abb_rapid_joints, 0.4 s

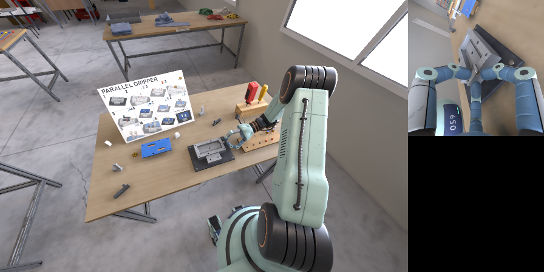R joints 34 50 100 53 87 16, 386 -53 47, -1 94 -34, 1 -34 -94, 17, tips 0 -17 133, 14 8 132, -15 8 133. Torso joints 278. Base. Camera 41 186 658, 55 -19 -81, -32 -95 0
MoveAbsJ [34.2,50.5,100.3,53.3,87.0,16.2], vmax, fine, tool0;
g_MoveTo 17.4;
Set_thumb [0.0,-16.8,132.7];
Set_index [14.3,8.4,132.3];
Set_middle [-14.5,8.4,132.7];
Set_torso [277.9];
Set_base [0.0,0.0,0.0];

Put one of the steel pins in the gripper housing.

MoveAbsJ [32.8,50.4,101.8,54.5,85.5,15.3], vmax, fine, tool0;
g_MoveTo 17.8;
Set_thumb [0.0,-16.9,132.8];
Set_index [14.5,9.0,132.7];
Set_middle [-14.8,8.4,132.8];
Set_base [-0.1,0.2,0.0];
